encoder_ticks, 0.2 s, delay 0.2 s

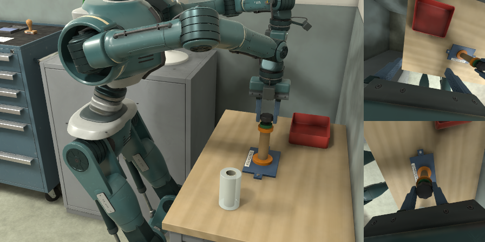R joints 108 7 -118 80 -67 69 151, 488 -3 956, 0 0 -100, 100 5 0, 38. L joints 95 48 -83 97 -85 100 -131, 478 234 1049, 0 -1 -100, 0 -100 1, 110. Torso joints 405. Base. Camera 587 -1078 1469, -29 85 -44, 95 32 0
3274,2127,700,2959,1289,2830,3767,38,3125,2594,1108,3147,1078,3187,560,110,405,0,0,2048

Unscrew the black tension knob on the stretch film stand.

3238,2144,752,2956,1238,2867,3282,28,3125,2594,1108,3146,1078,3187,560,110,405,0,0,2048
